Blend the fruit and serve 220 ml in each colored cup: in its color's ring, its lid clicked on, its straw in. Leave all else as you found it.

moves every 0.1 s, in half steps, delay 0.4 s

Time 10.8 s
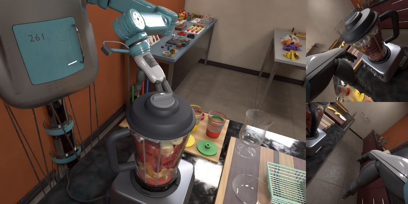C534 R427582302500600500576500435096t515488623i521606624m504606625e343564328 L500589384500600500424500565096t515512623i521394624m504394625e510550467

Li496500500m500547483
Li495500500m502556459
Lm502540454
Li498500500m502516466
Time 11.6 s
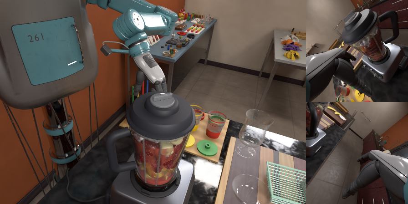C534 R427582302500600500576500435096t515488623i521606624m504606625e343564328 L500589384500600500424500565072t515512623i516396624m506455583e510551467

R556514501513510465500 L507524507494472525500
R556512501513510465500 L507526507494472525500t500492501i500508501
R554512501513510465500 L507526507494470525500t500493501i500507501
R550510502513510465500 L507524507494470525500t500494500i500506500
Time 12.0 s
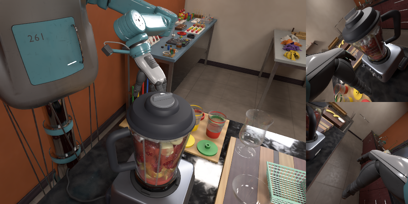C534 R431583302507600502574496433096t515488623i521606624m504606625e343565328 L500590384495600499420497560071t515511623i515396624m506456575e510551467

R546510502515510465500 L505526510494472525500t500495500i500505500
R545510504515510465500 L505526510492472525500t500496500i500504500
R542506502515510465500 L507526507492470525500t500495500i500505500
R539504505515510465500 L507526507494470525500t500495500i500505500
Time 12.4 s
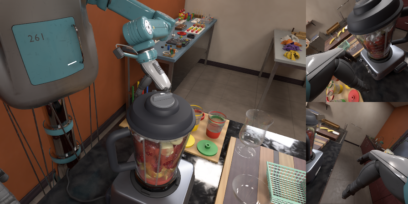C534 R444586302533594511567485427096t515488623i521606624m504606625e347573333 L501596385477597491411483542058t515503625i515404626m506456574e509556470

R535504505515510467500 L505526508494472525500t500495500i500505500
R532504503515510467500 L505526508494472525500t500495500i500505500e494514521
R528504503515508467500 L503526510494472525500t500496500i500505500e494512521
R525504508517508464500 L503526510494472525500t500496500i500505500
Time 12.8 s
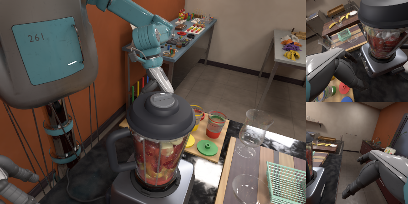C534 R454586303557580518556477420096t515488623i521606624m504606625e351582340 L501601387463591480408468523049t515497624i515410625m506456574e507561474

R519502508517508464500 L503528510494470525500t500496500i500505500
R517502509517506466500 L503528510494470525500t500496500i500505500
R515500509517504466500 L505526508494472525500t500496500i500505500
R511502511517504464500 L505526508494472525500t500497500i500505500
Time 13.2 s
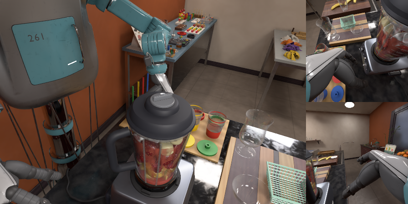C534 R462587305576561522545475414096t515488623i521606624m504606625e354589348 L502606388452581467413451506041t515492624i515416625m506456574e506564478

R505502512517504464500 L503526508492470523500t500496500i500505500
R501502514517504466500 L501528510494472523500t500496500i500505500
R499500514515504469500 L501526510494474523500t500496500i500505500
R499500516515502469500e455462442 L501524508494474523500t500496500i500505500
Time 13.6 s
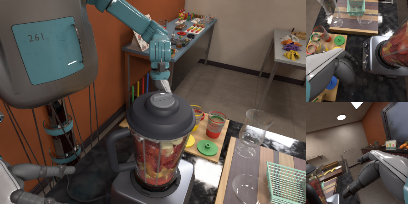C534 R466586307590536525534476409096t515488623i521606624m504606625e356593355 L503612389447570452424436491034t515487624i515422625m506456574e503568482

R493504515515502469500e450438414 L503524508494474523500t500496500i500505500
R483506512517502468500 L501526506494474523500t500495500i500505500
R482504520517500464500 L501526508494472525500t500495500i500505500
R485502529515498463500 L501528510494470525500t500495500i500506500
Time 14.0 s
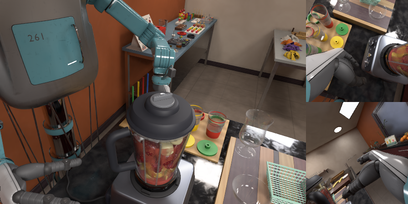C534 R466585310596509525526480406096t515488623i521606624m504606625e353594357 L503617391447558438439423480026t515483624i515428626m506456574e500572487

R496502541515496463500 L501526510494470525500t500495500i500506500
R512504549515496465500 L501526508494472525500t499495500i500506500
R527506554513496467500 L501526506494472525500t499495500i500506500
R533506557511496469500 L501526506494474523500t500495500i501506500e485512515
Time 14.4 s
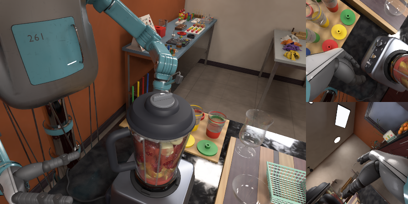C534 R463585313596482523521486403096t515488623i521606624m504606625e346585345 L503622392452546425459413473018t516478625i515434626m506456574e497576491

R526502544508498477500 L499518506495482516500t500495500i501506500
R512500519505500490500 L500508504499492506500t500495500i501506500
R502500502 Lt500495500i501506500
Lt500495500
